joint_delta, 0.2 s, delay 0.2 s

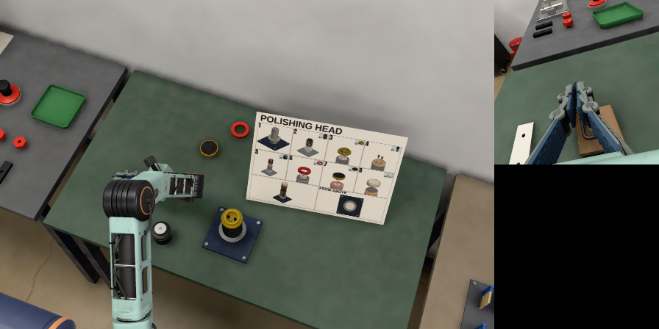R joints -16 51 -20 103 94 73 31, 560 247 44, 15 87 -47, 99 -17 1, 3. Torso joints 305. Base. Camera -153 -289 1614, 47 10 -88, 20 -98 0

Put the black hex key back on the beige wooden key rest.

R503513504496506496486497
